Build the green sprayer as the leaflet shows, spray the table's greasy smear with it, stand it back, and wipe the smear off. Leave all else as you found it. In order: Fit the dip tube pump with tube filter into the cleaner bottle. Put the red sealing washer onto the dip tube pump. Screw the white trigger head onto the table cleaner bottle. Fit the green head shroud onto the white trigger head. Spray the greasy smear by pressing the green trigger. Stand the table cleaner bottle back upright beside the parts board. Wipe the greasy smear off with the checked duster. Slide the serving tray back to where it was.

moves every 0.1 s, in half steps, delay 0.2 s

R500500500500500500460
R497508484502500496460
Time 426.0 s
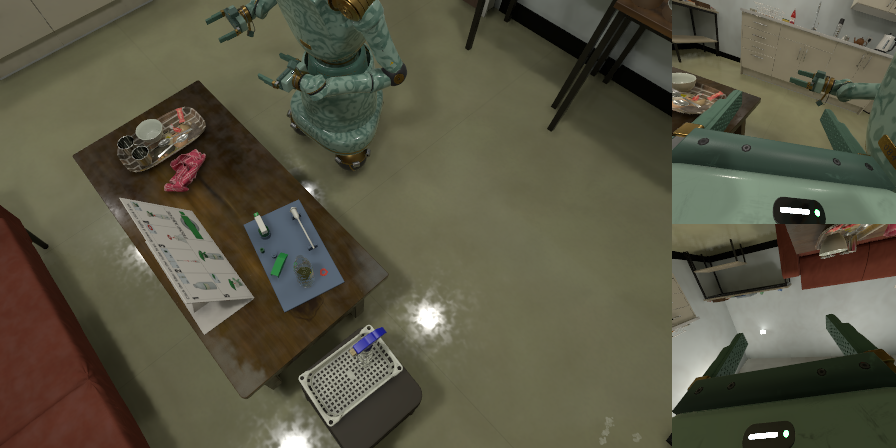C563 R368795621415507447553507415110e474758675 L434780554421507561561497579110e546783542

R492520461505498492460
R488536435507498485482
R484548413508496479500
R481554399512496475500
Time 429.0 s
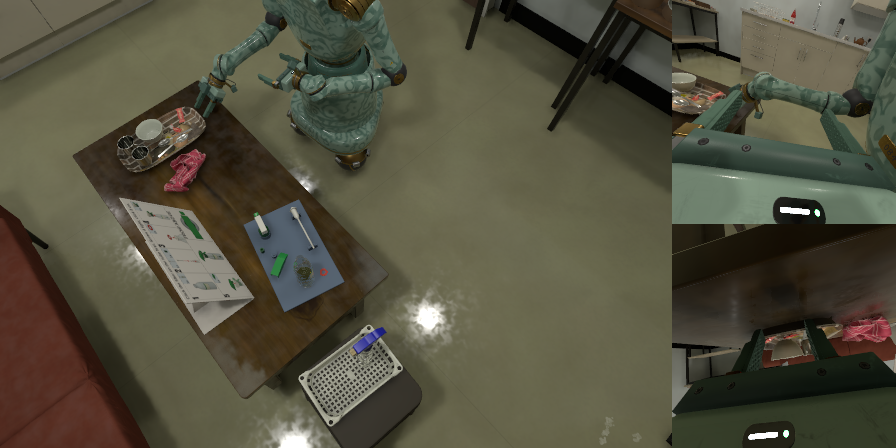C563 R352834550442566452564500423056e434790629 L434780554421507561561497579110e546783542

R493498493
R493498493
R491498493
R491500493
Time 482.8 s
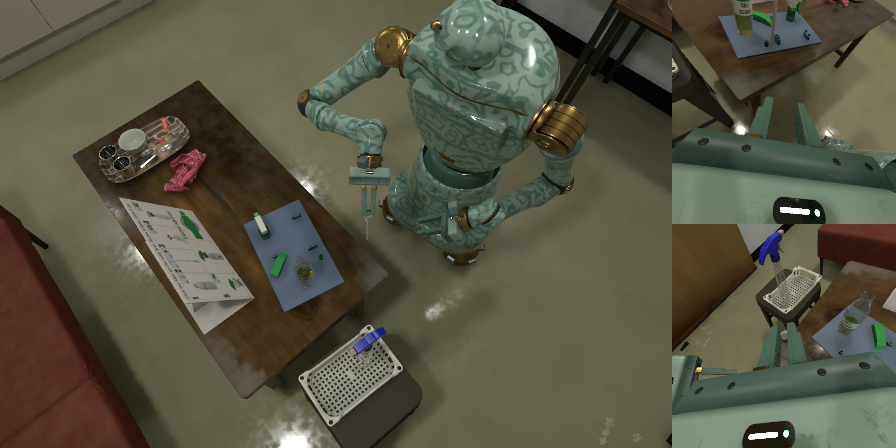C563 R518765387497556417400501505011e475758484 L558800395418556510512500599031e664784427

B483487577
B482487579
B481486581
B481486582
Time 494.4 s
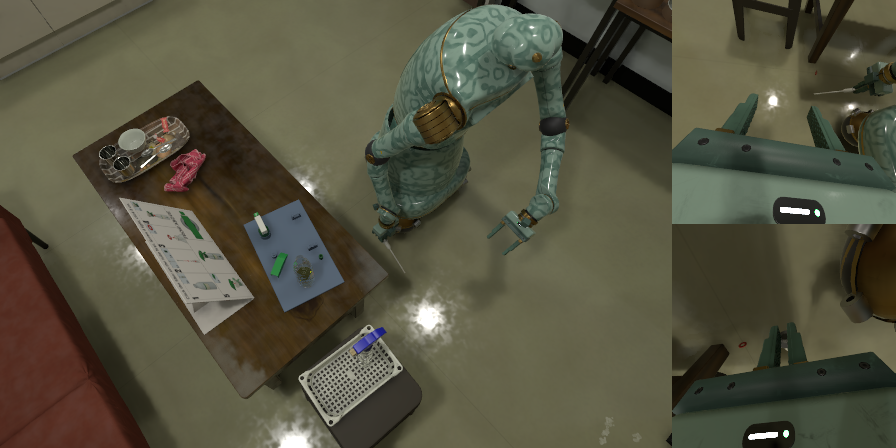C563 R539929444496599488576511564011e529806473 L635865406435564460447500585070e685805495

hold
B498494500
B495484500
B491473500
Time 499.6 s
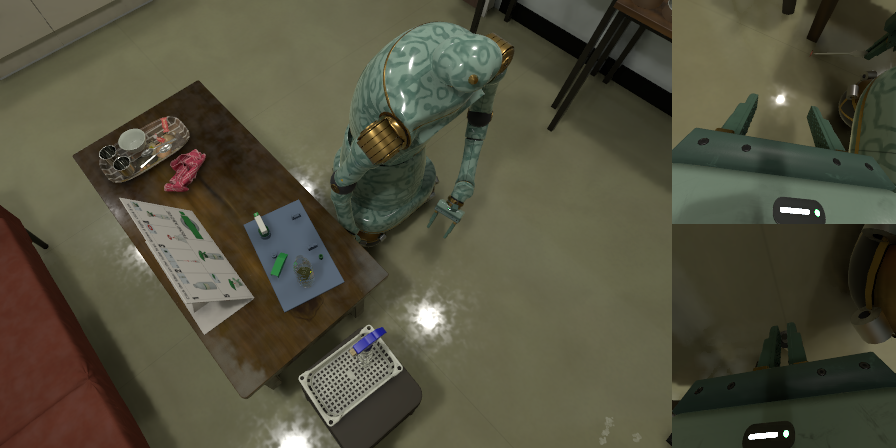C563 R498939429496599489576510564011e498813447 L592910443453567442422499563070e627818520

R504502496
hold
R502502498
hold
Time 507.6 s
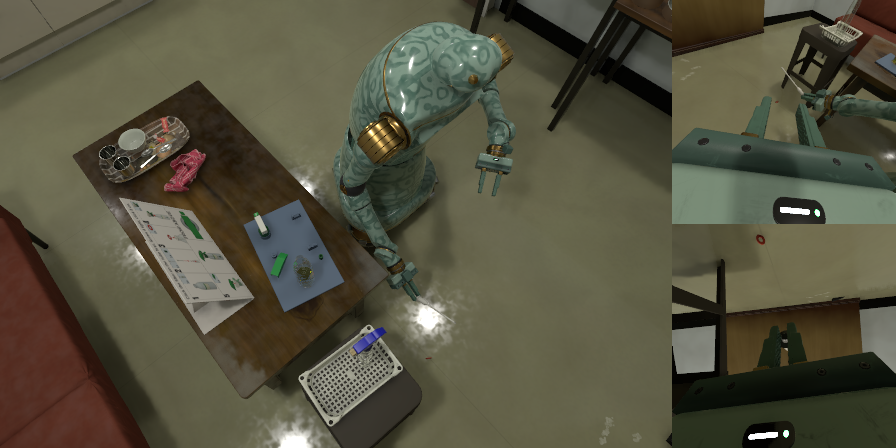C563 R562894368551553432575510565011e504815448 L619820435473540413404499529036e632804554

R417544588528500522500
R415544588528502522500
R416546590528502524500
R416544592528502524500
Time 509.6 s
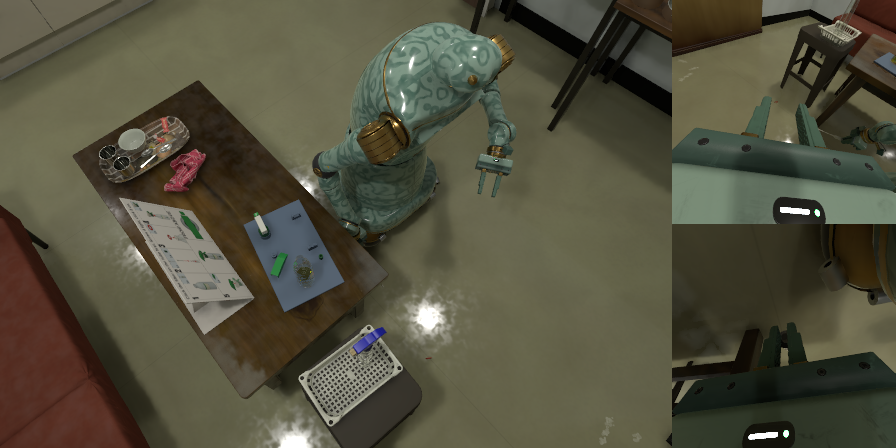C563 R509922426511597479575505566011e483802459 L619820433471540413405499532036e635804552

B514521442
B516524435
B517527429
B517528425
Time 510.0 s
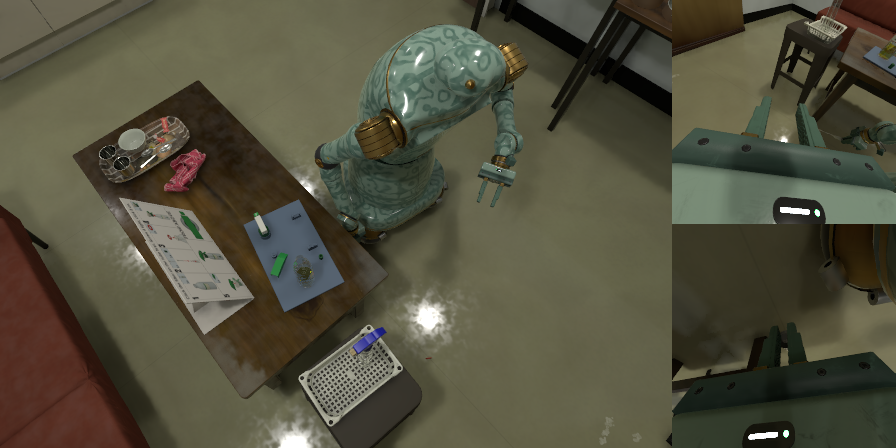C563 R506922432508597478584505554011e485802469 L616820423459540418411499545036e649804539

B518528423
B519528424
B518527426
B517526429
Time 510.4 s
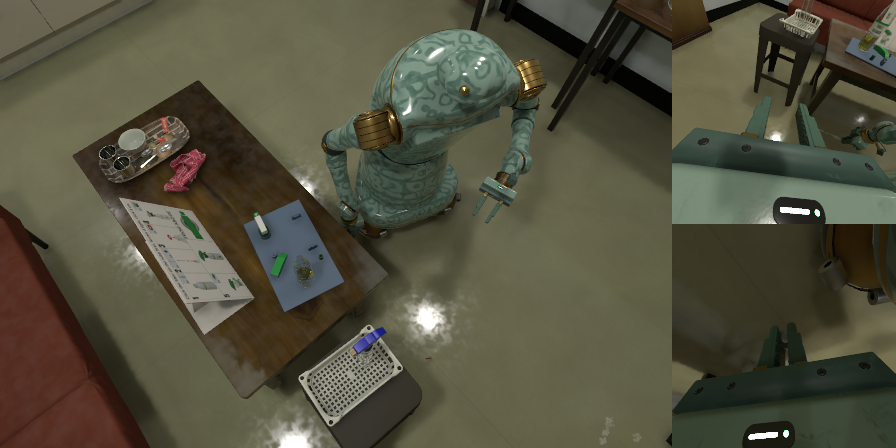C563 R504922443503597477594505534011e492802483 L609820410441540430423499564036e667804515

B515524435
B513522442
B511518451
B509514461
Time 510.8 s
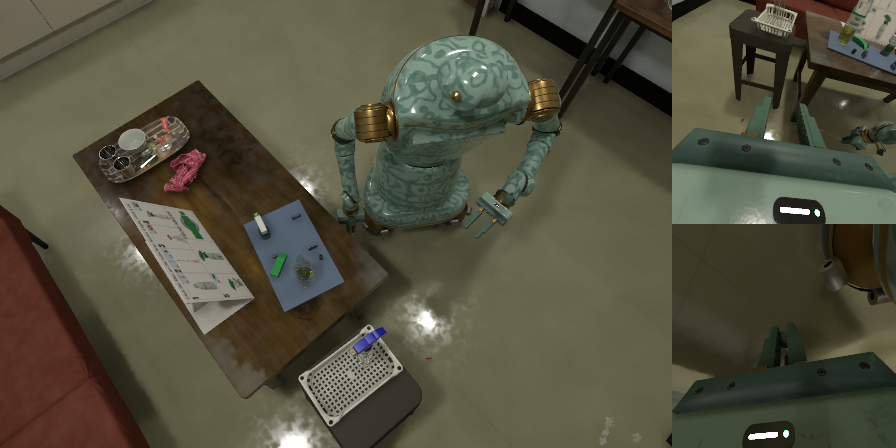C563 R504922453498597477599505513011e501802495 L599820398428541444439499579036e679804489

B507511472
B504507484
B502503493
B503503492
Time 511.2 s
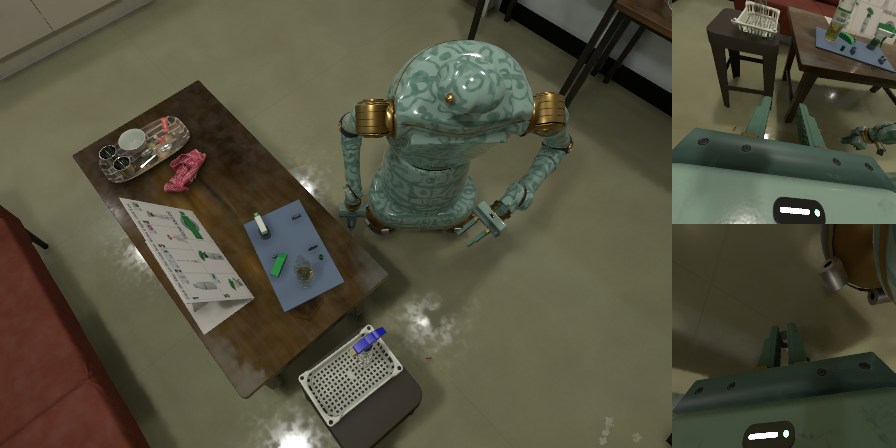C563 R505922459495597477600505501011e507802501 L593820392421541454449499586036e683804473

B507506484
B511510473
B515514462
B519517453
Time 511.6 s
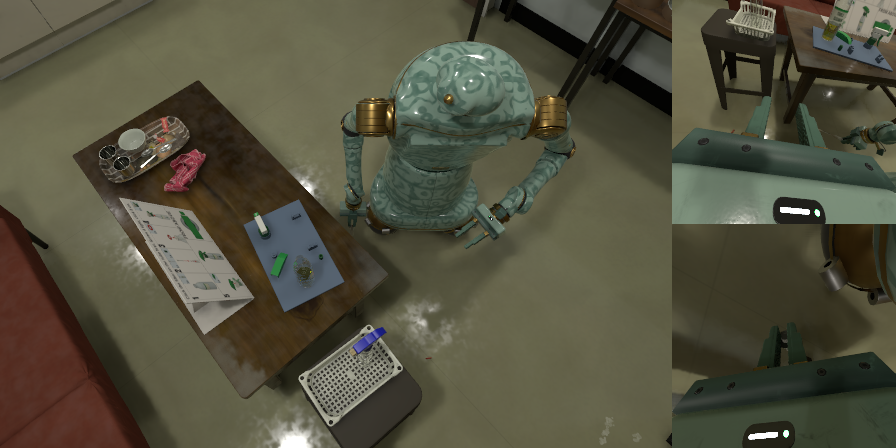C563 R505922459494597477600505497011e509802501 L591820390420540456452499588036e684804467

B523520444
B526522437
B528524431
B530526427
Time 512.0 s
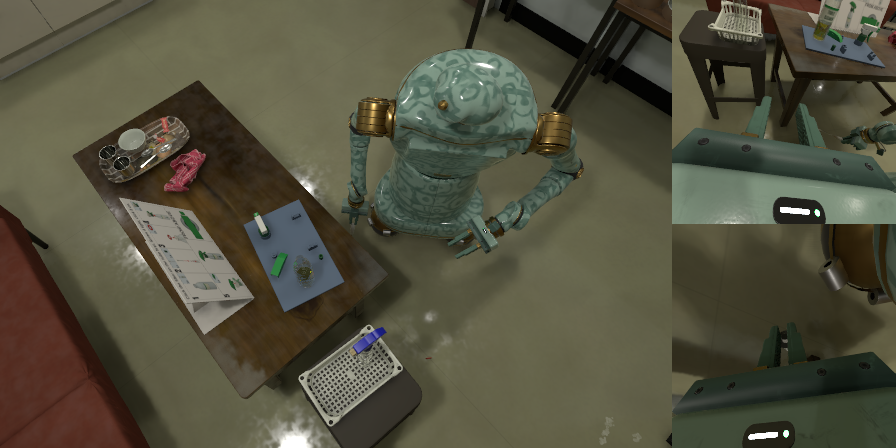C563 R507922462491597478598505483011e517802503 L582820382414541468465499594036e685804445

B531527424
B532528423
B532528423
B532527424
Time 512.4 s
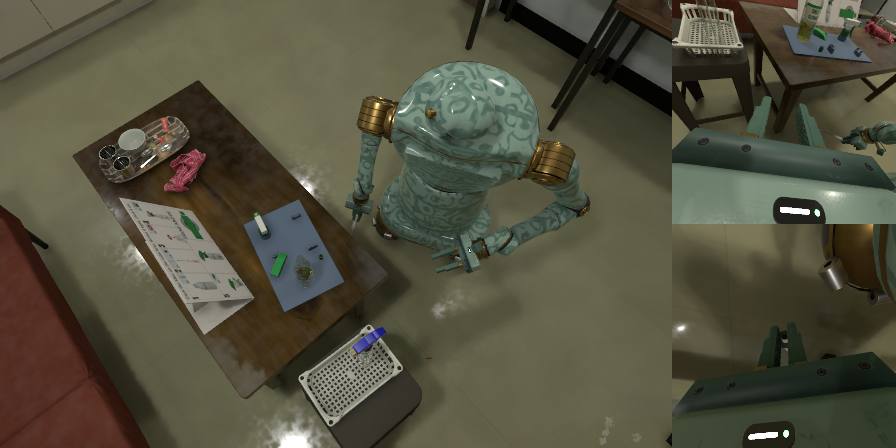C563 R510922466487597481592505462011e529802504 L566820371409540488486499599036e680804410

B530525427
B528524431
B526523437
B523521444
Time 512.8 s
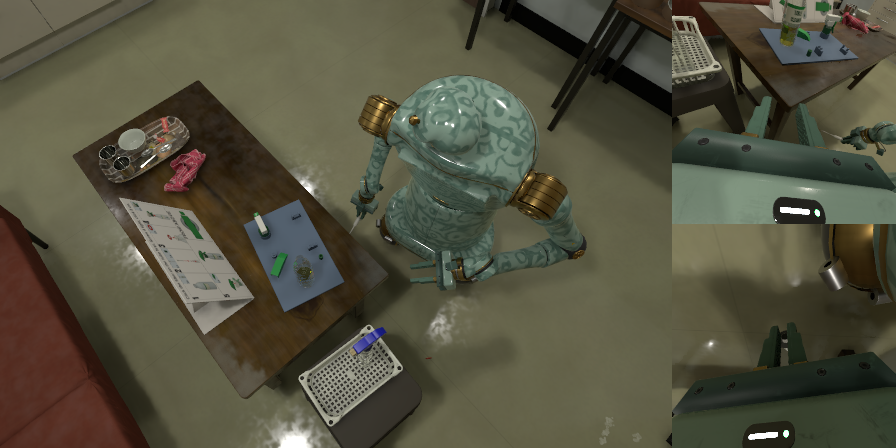C563 R515922469483597485581505442011e541802502 L547820364409541509509499600036e667804376

B520517452
B516514461
B512511471
B507507482
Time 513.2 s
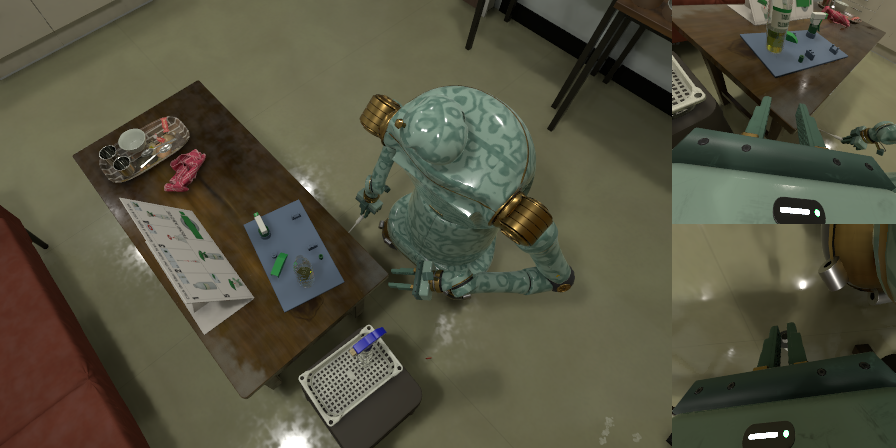C563 R518922471480597488570505428011e550802498 L532820362412540525526499596036e652804352

B503503492
hold
hold
L488478505498508496524
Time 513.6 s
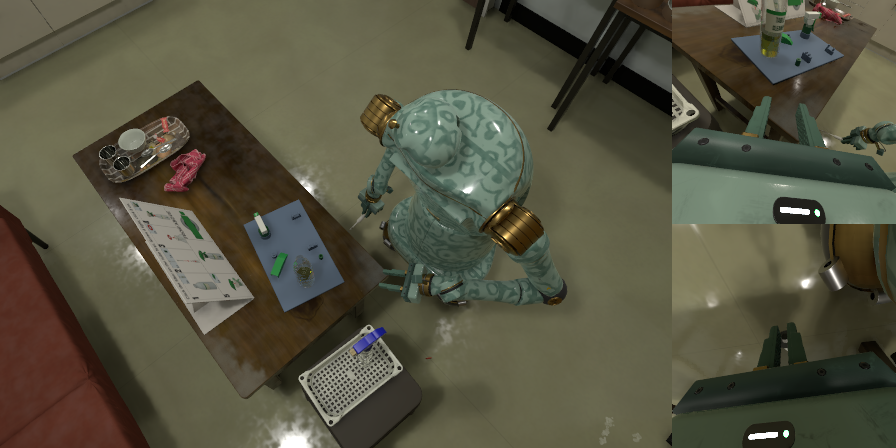C563 R520922471479597489565505424011e554802497 L526820361414541530532499595036e646804345

L475454508495518492500
L467440511493526491500
L463434513493528489500
L461430513493530487500
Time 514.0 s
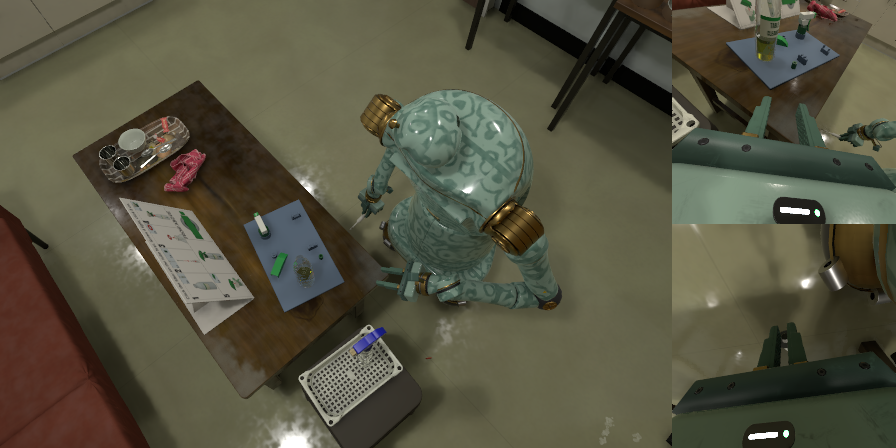C563 R520922471479597489565505424011e553802497 L524816362417543535538500592036e640806340

L459430514491530487500
L455432514489528487500
L453436512489528485500
L447444511484526483500
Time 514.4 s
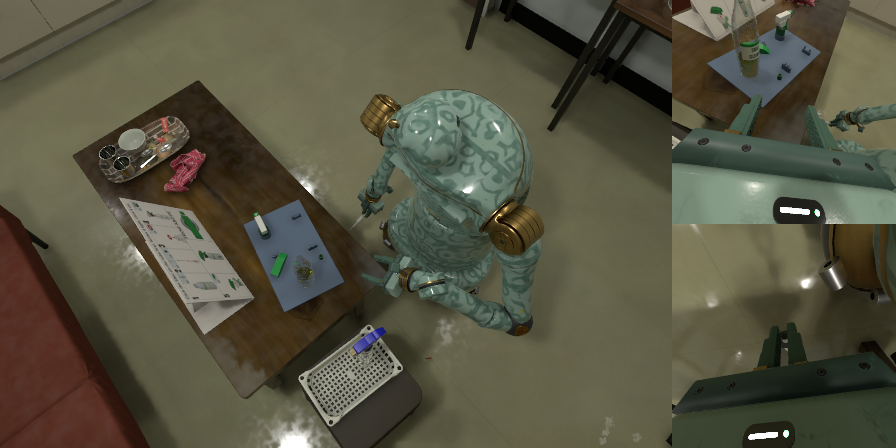C563 R520922471479597489565505424011e553802497 L515801365430553548557501582060e614807321

L443448511480524482500
L439454509476522480500
L434460508474520478500
L432466508474518478500
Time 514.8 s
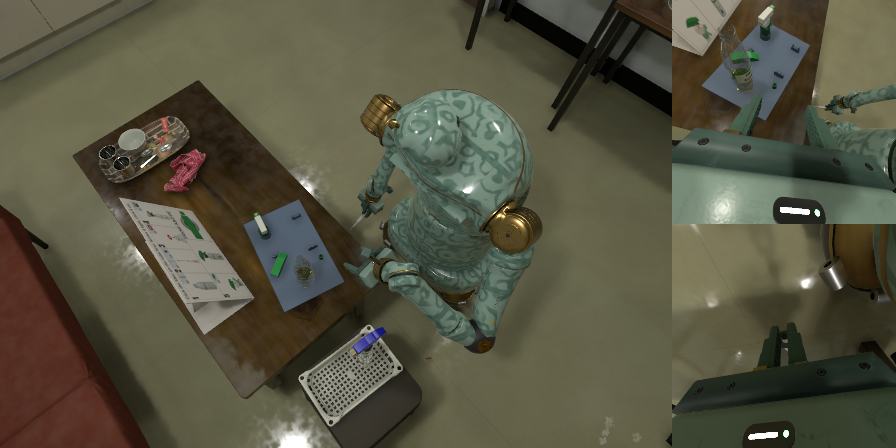C563 R520922471479597489565505424011e553802497 L503789368448567553572501569060e583794309

L430470506472516476500
L426478505468510475500
L426488503466502475500
L428500500466496475500
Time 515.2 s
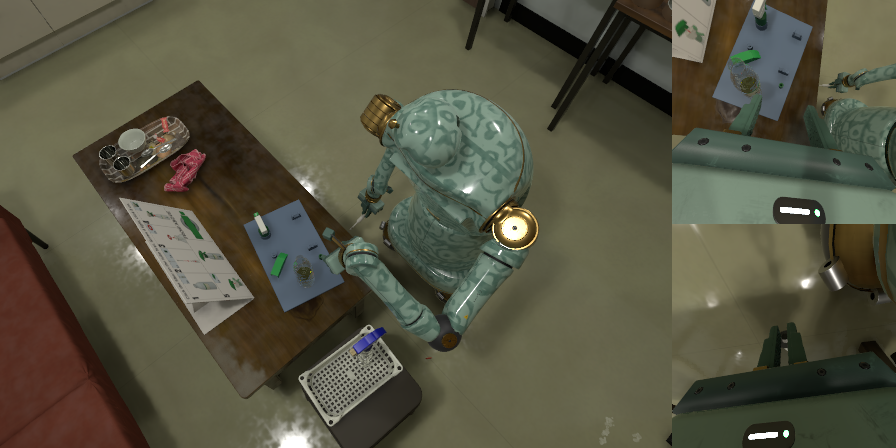C563 R520922471479597489565505424011e553802497 L488782369469584544582500558060e556771309

L432508498466490477500e428420577
L440514497466488481500e443434581
L450520498473488484500e455442578
L468526497481492492500
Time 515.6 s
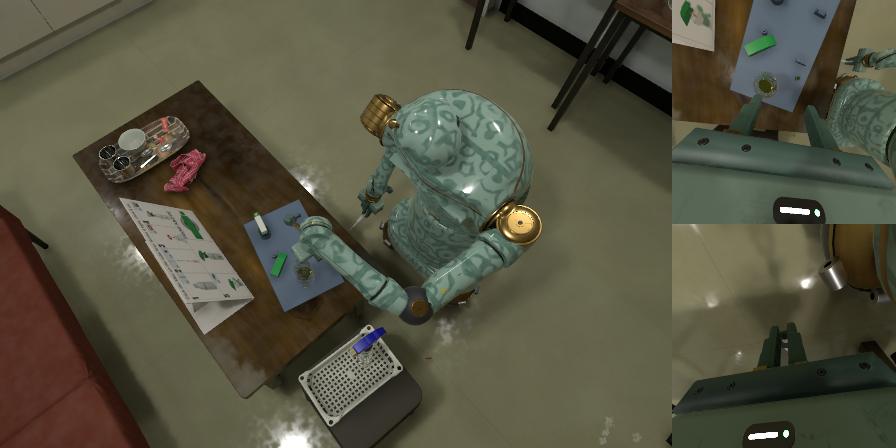C563 R520922471479597489565505424011e553802497 L473781369488597521581497559060e538750322

L486528497492496497500
L496518498
hold
hold
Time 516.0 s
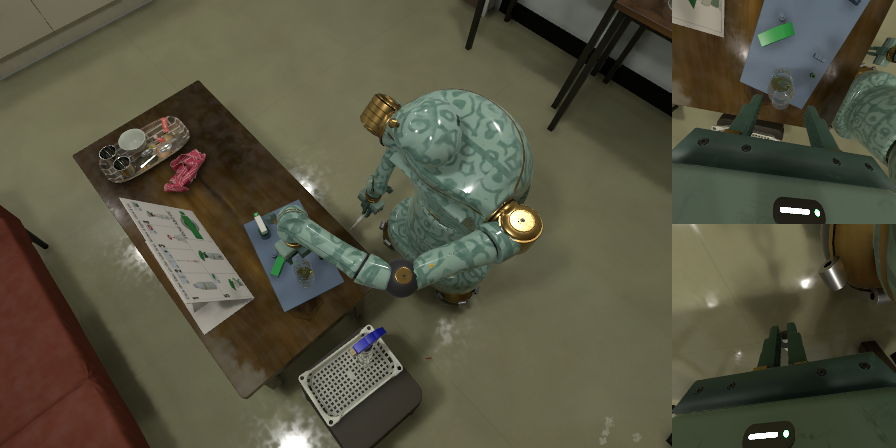C563 R520922471479597489565505424011e553802497 L465787369497600506577499564060e531742334

L500500500
L500502500
L502512496
L501522492
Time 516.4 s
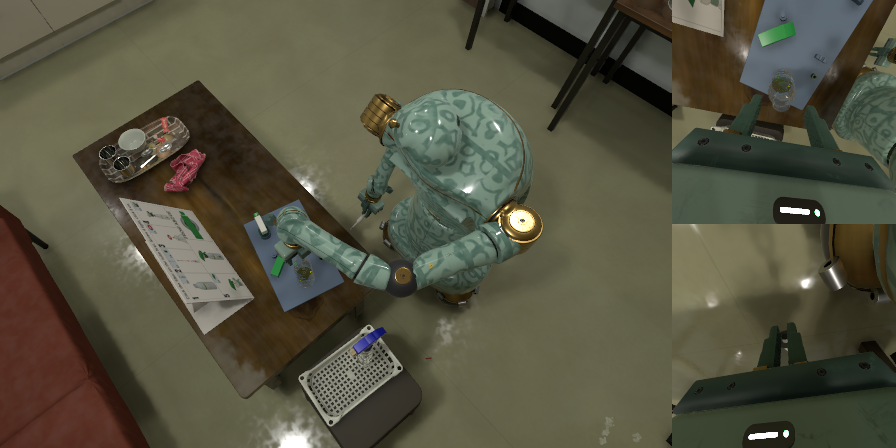C563 R520922471479597489565505424011e553802497 L465787369496600506577499564060e531743334

L501526494
L502526498
L500524500
L500520500
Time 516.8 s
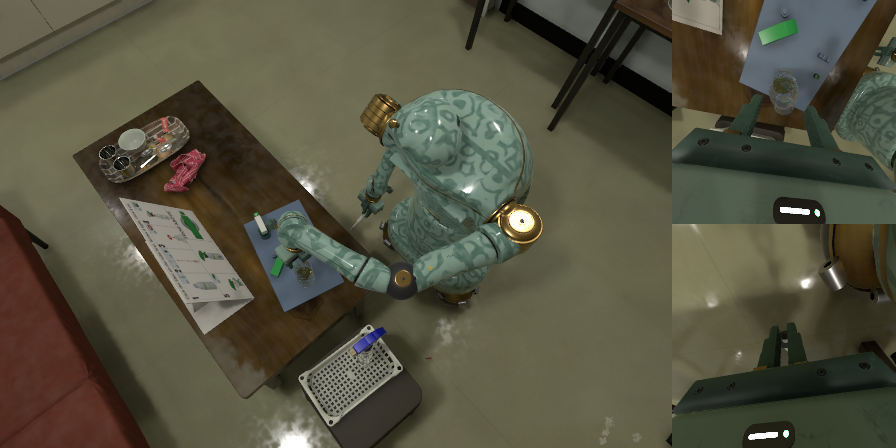C563 R520922471479597489565505424011e553802497 L465792368496600506577499564060e532746333

L500510500
L502502500
hold
hold
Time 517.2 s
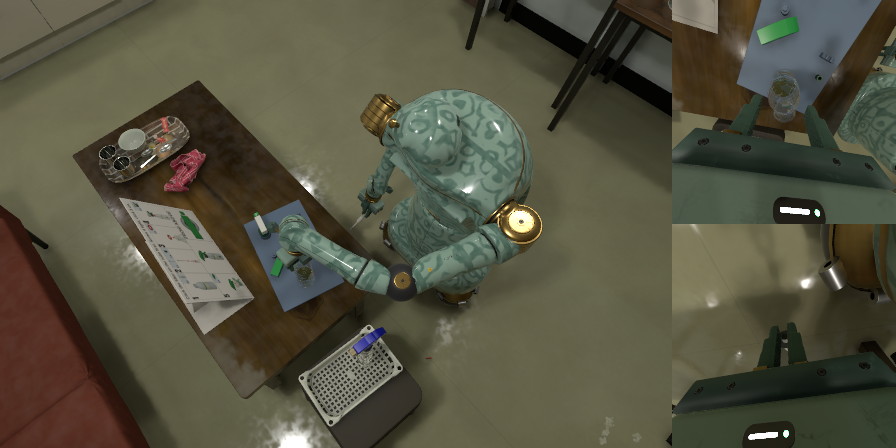C563 R520922471479597489565505424011e553802497 L465796367496600506577499564060e532748333

L500500500498500500460
L500498500498500500460
L500498500500500502460
L500498500500500502472
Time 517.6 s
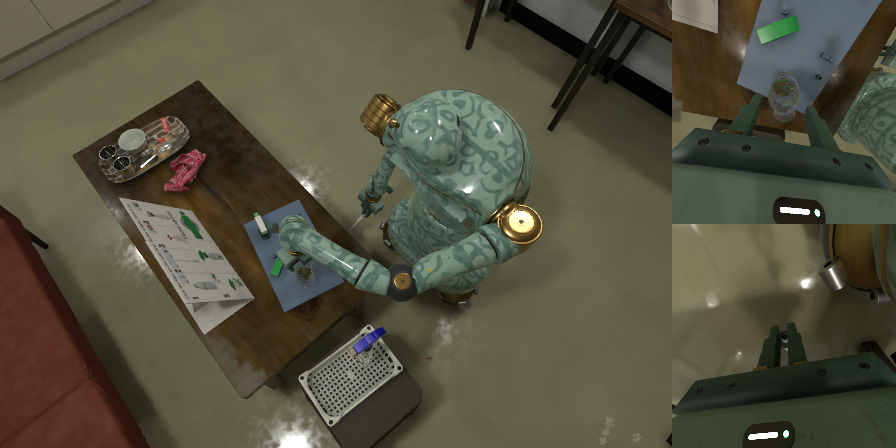C563 R520922471479597489565505424011e553802497 L465796367496600505577499564058e532748333

L500500500500500500500
hold
L502496502
L502478502
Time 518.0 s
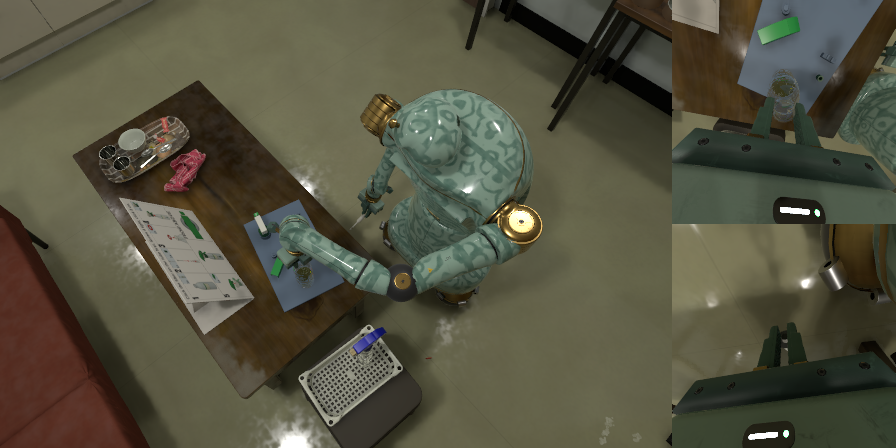C563 R520922471479597489565505424011e553802497 L465796367496600505577500564028e532748333

L504458500
L514448501500502500500
L528454504
L553470505500504500500
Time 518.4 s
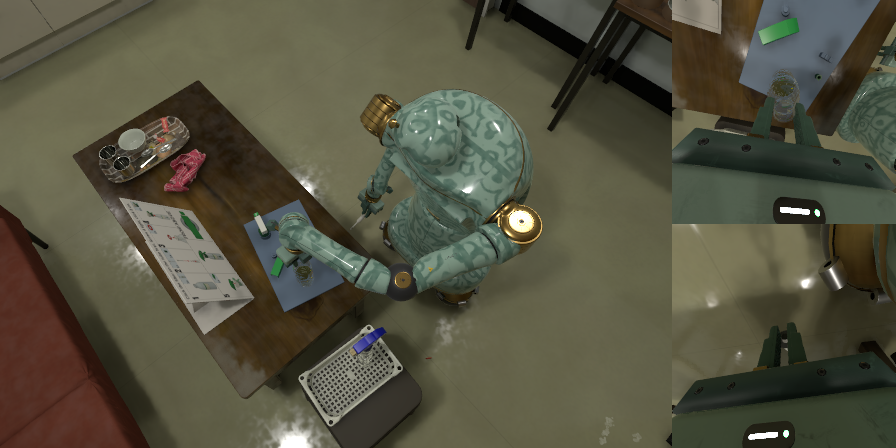C563 R520922471479597489565505424011e553802497 L465792367496600505577500564028e532745333

L575484507500506500500e527514445
L585494509502506500500e531522445
L587500510502506498500
L589500510500508498500
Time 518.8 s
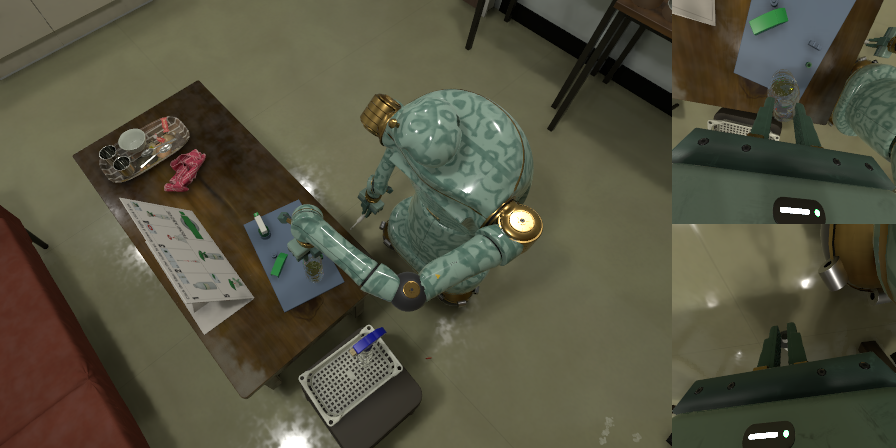C563 R520922471479597489565505424011e553802497 L476785368495600505579501562028e536744324

L589502508500508498500
L589502508502506498500
L589500510502506498500
L587500510500508498500e524518476
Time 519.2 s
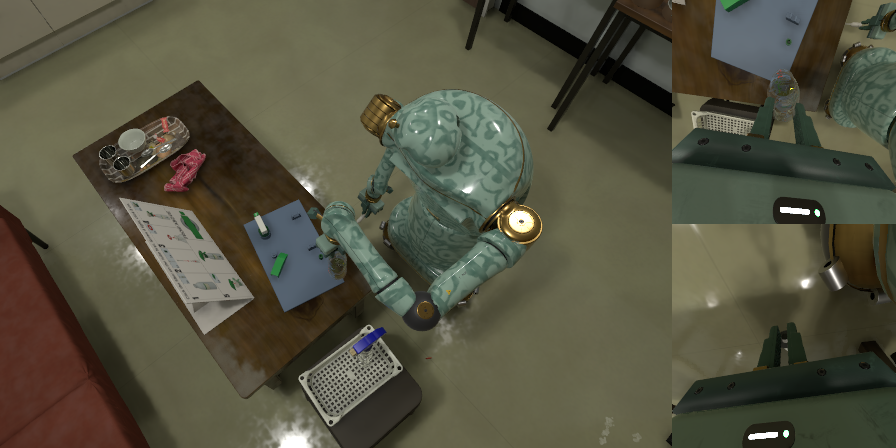C563 R520922471479597489565505424011e553802497 L495785370495600505582501557028e543747314

L587500510500508498500
L587500508500506498500
L583502509500506498500
L569502508500506498500
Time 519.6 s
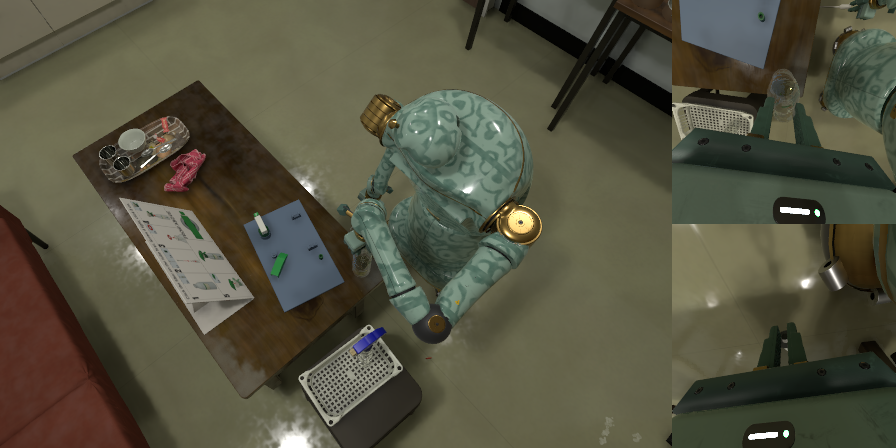C563 R520922471479597489565505424011e553802497 L514786372496600506585501553028e549751308

L551500506
L528498504
hold
hold
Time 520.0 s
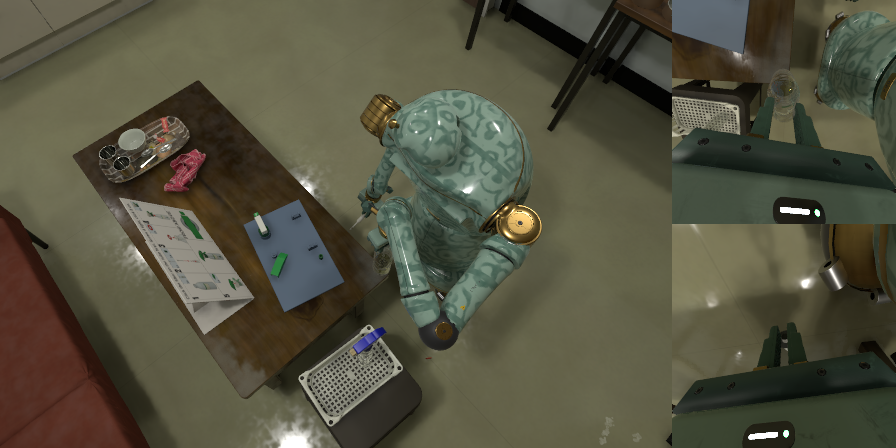C563 R520922471479597489565505424011e553802497 L529786373496600506586500550028e552753305

L500498500500502500500
hold
hold
B500501499
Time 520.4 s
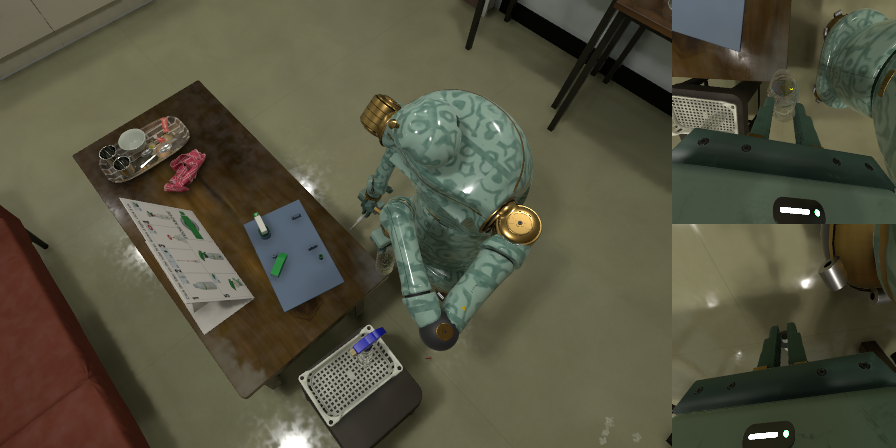C563 R520922471479597489565505424011e553802497 L530786373497600506587500550028e553753305

L502498502 B500504498
B499511495
B497520492
B496529489
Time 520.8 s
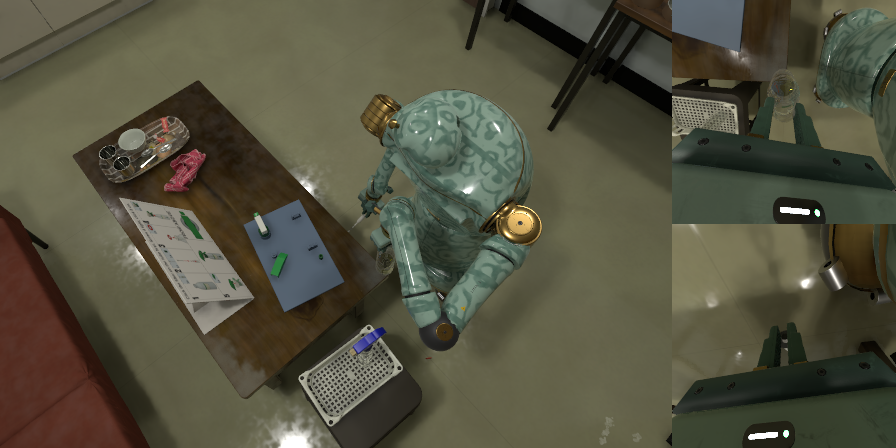C563 R520922471479597489565505424011e554802496 L530786373497600506587500549028e553753304

B495536486
B495543483
B494550480
B494555478
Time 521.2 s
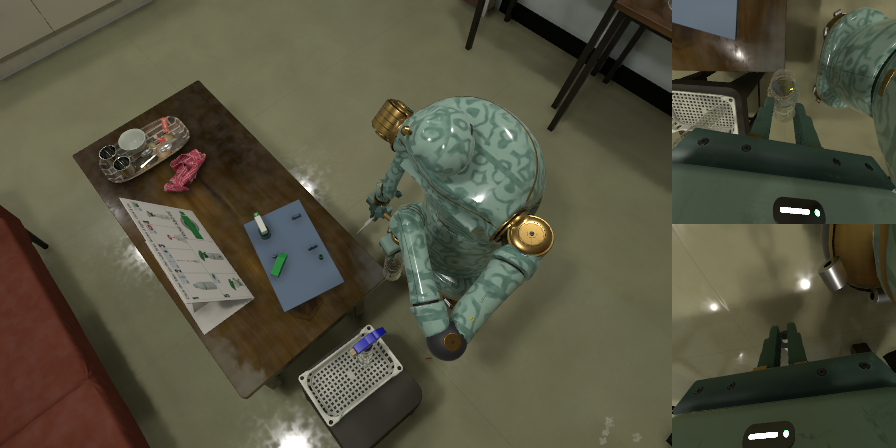C563 R530922466479597490562505422011e565802490 L537786367497600506589500546028e557753298

B493560476
B492564475
B492566474
L500498500 B493569473
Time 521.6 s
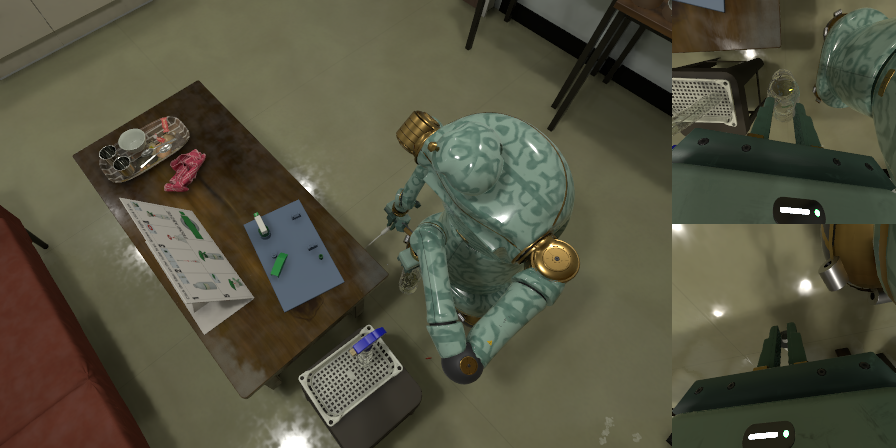C563 R549922453479597491557505418011e585802475 L549786355497600506592500540028e564753284

B493570473
B492569472
B492567473
B493565474
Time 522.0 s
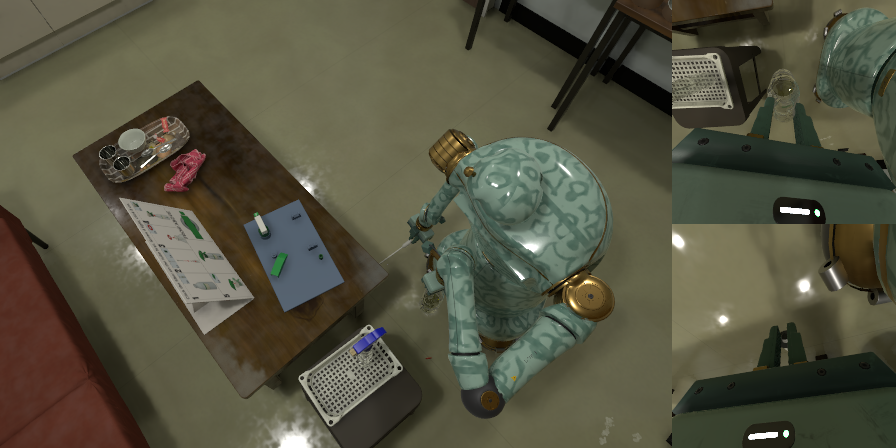C563 R571922436478597493550505414011e609802455 L563786338498600506595500533028e573753266

B493562476
B493556478
B494551480
B495545483
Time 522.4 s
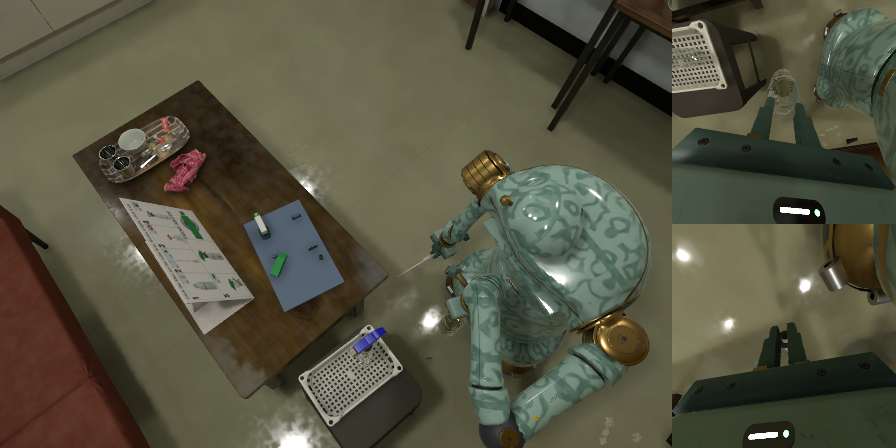C563 R591922419477597495543505410011e630802434 L576786321498600507597500525028e580753249

B495538485
B496530488
B497522491
B498514494
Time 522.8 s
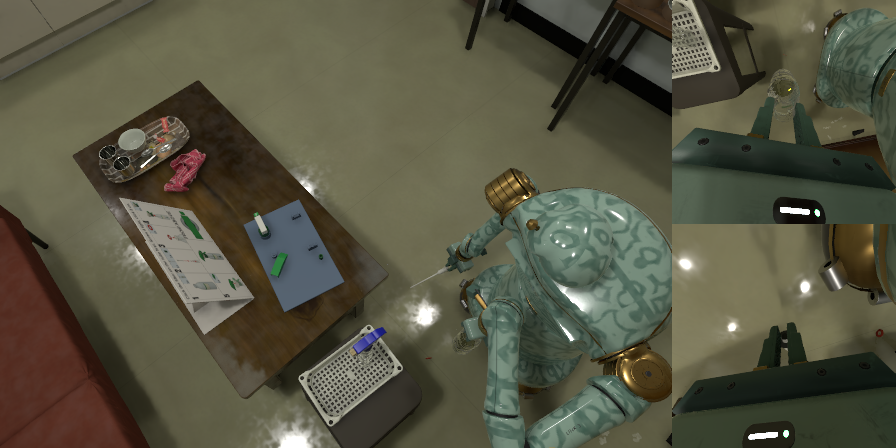C563 R605922405477597496538505408011e645802419 L584786309499600507598500520028e584753236

hold
hold
hold
hold
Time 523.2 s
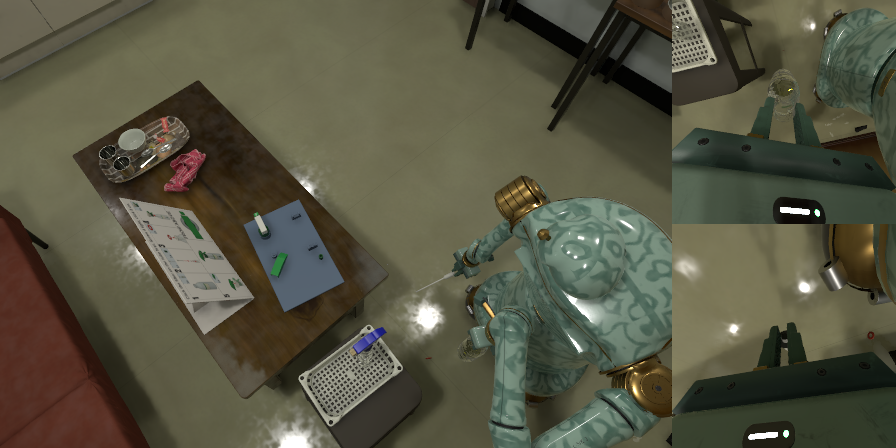C563 R609922400477597497536505407011e649802413 L586786304499600507598500518028e585753232

R495494490502488500500 L506526499
R488490481504474500500 L508556501500502500500
R486488475506470499500 L510576501
R486488473504468500500 L512584503500502500500
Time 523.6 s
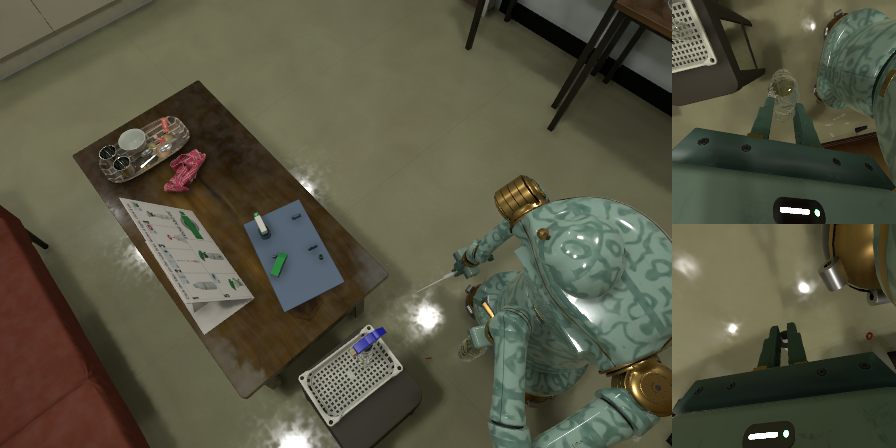C563 R608922400477597496540506409011e649802414 L586788305499600507598500518028e585754232

R486488473504466500500 L514586501500502500500e519542492
R486486473506464499500 L514586501500502500500e519536492
R484486473506464501500 L514586501500504500500e515526493
R483488471504466502500 L514586501e510518495
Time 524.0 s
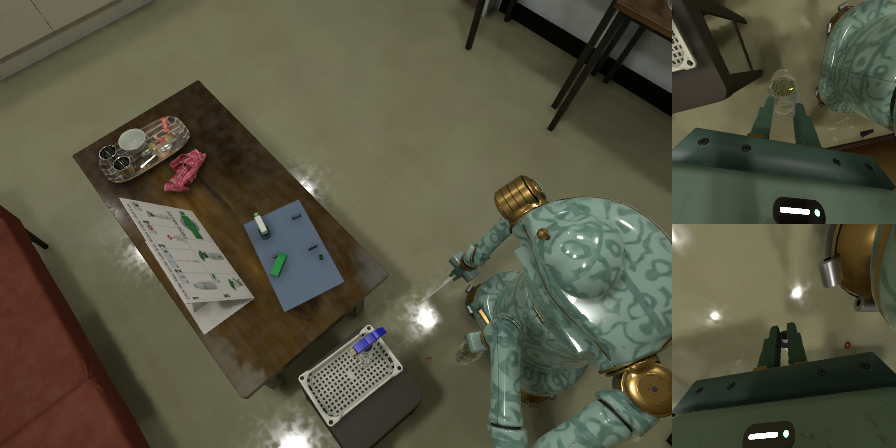C563 R605919394479598495561509421011e646802417 L589807305498600507599500516027e589764230

R484488473506466499500 L512586503500502498500e508518499
R486486473506466499500 L512588503e505518506
R486486473506466499500 L512586503500502500500e509526507
R485488471504466500500 L510584505e509528511
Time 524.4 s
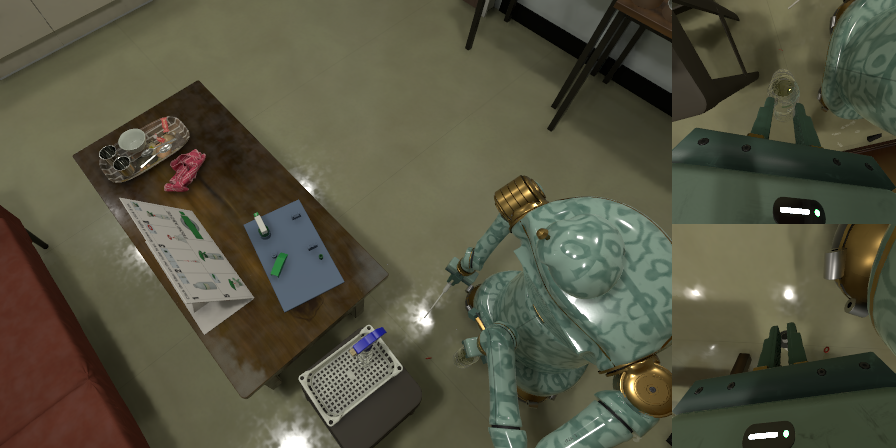C563 R602916388480598494580513441011e643803420 L591827306499600507599500514027e592770230

R484488473504466500500 L508582505500502500500e505526516
R484488473506466499500 L508580505500504500500e509532515
R486486473506466499500 L507578505
R486486473506466499500 L507578505500502500500
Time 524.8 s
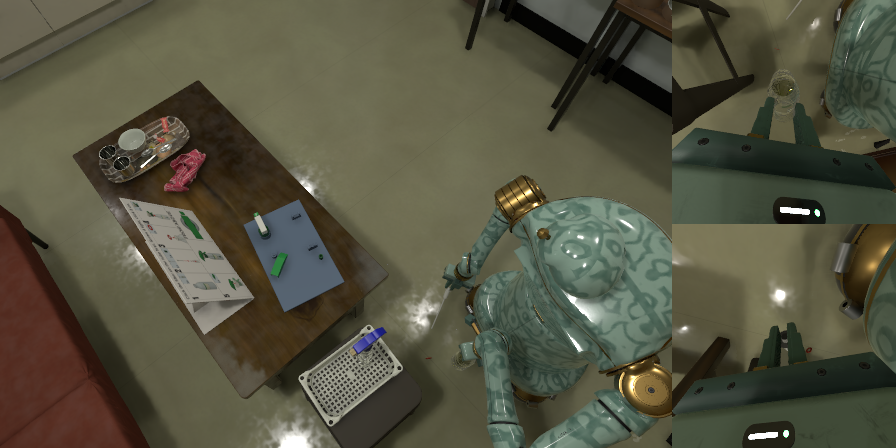C563 R599914382482598493592515465011e637803422 L594847307499600507599500513027e593776232

R484488473506466499500 L507578507
R485488471506466499500 L507578507500502500500
R485486467504466500500 L507578507
R487488463504470500500 L505578508500502500500
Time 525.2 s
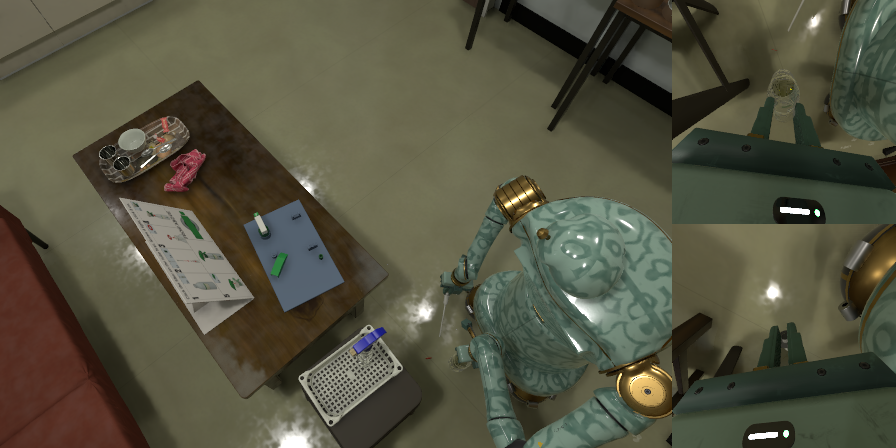C563 R595911376484598493598515491011e631805423 L595865308499600507599500511027e598785236

R493492464504478500500 L505576508
R497494466502486500500 L507572507500502500500
R499496468500494500500 L505560506
R502498472500498500500 L503544506500502502500
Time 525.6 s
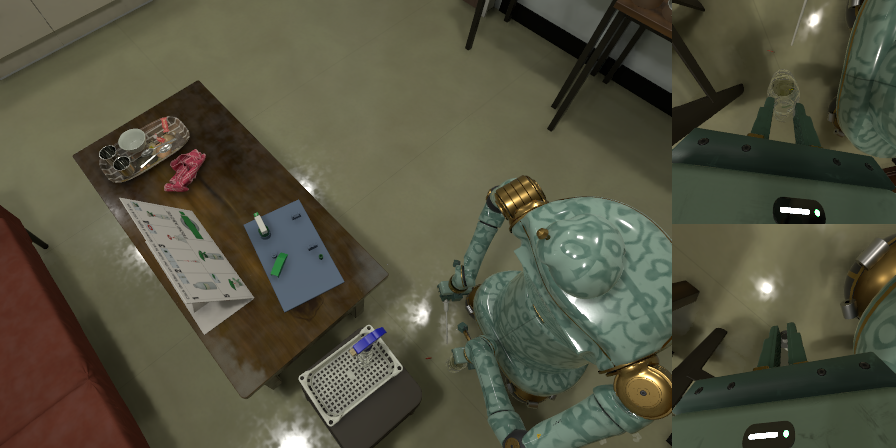C563 R593909369486599493598515513011e626807422 L596883310500600507600500509027e603795242

R500498482500498500500 L502522504
R499498494
hold
hold
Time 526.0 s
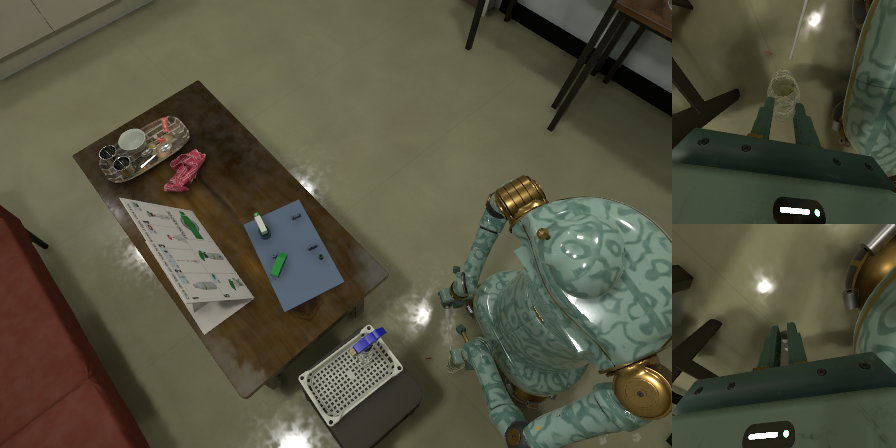C563 R593908363486599493597515517011e626809418 L597893311499600507600500508027e607800246

hold
Le477484508
Le455468516
Le450464523
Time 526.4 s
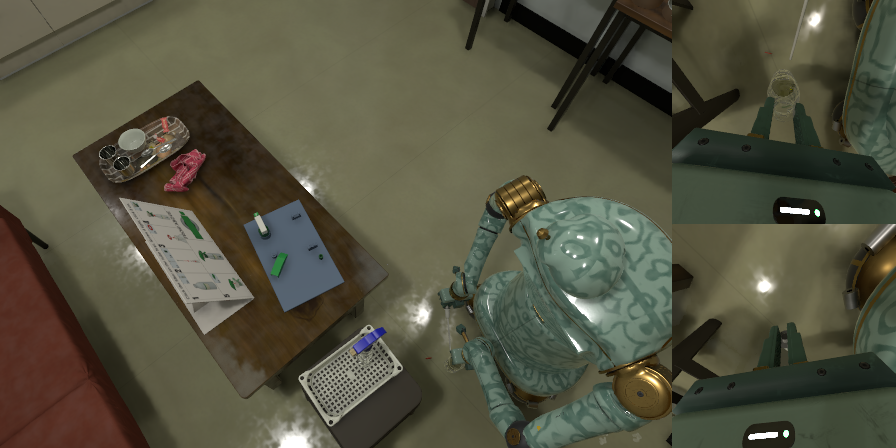C563 R593908363486599493597515517011e626809418 L597893311499600507600500508027e607800246

Le450464526
Le453462532
Le468472525
hold
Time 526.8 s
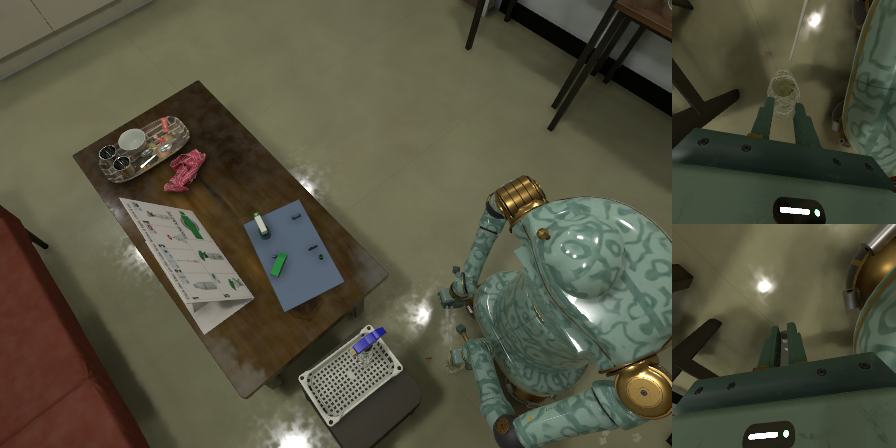C563 R593908363486599493597515517011e626809418 L597893311499600507600500508027e597793251

hold
L500498500
B502500500
B507499500
